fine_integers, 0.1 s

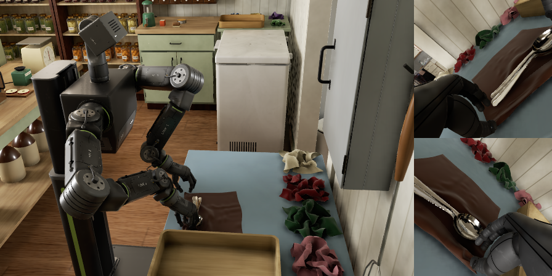R 370 -230 796, -6 -1 -100, 99 14 -6, 17, tips 13 24 104, 20 54 106, 6 54 106, -9 34 56, -18 33 50. L 333 -34 795, 16 1 -99, -98 -8 -16, 22, tips 13 -22 104, 20 -56 106, 5 -56 105, -8 -34 56, -17 -33 50. Base. Camera 596 -1253 1675, -13 87 -47, 99 13 -3
36971,-22959,79626,-20381,-23408,689,1733,1274,2447,10401,1965,5440,10580,556,5440,10556,-858,3379,5569,-1794,3281,5011,33323,-3428,79520,-22245,20420,-1680,2153,1268,-2207,10423,1981,-5622,10555,542,-5619,10517,-837,-3376,5572,-1750,-3262,4982,0,0,0

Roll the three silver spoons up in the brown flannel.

36987,-23101,79401,-20327,-23347,774,1701,1285,2425,10405,1976,5428,10606,557,5375,10555,-861,3383,5594,-1756,3311,5039,33213,-3272,79209,-22164,20812,-1387,1842,1274,-2443,10375,1983,-5470,10507,542,-5452,10470,-837,-3377,5472,-1766,-3312,4906,3,9,-3
